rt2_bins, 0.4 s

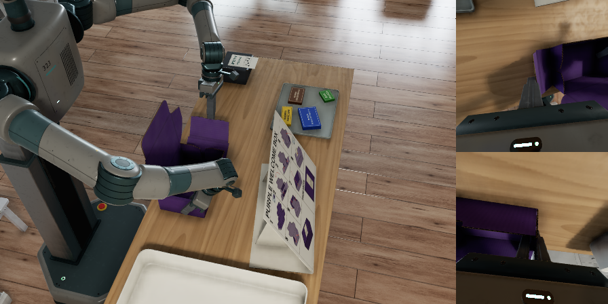R 545 -149 29, -53 1 -85, -1 -100 0, 11. L 531 198 99, 0 -28 -96, -2 -96 28, 0. Base. Camera 984 -1036 1345, -21 65 -73, 96 26 -4

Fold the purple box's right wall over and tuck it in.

0 128 128 128 128 128 128 234 127 113 129 86 161 115 127 128 128 128
